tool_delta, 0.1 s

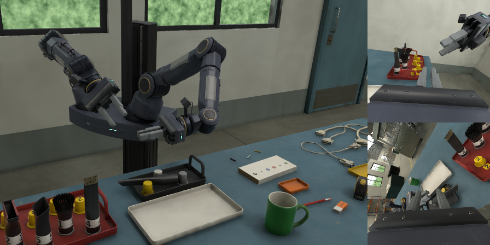R -180 412 1041, 62 51 -59, -68 73 -9, 39. L -103 464 1032, -91 11 -40, -41 -9 91, 10. Camera 647, 2 37 93, 100 -5 0

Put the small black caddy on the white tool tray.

R488523519501499515503 L477507487504485500501
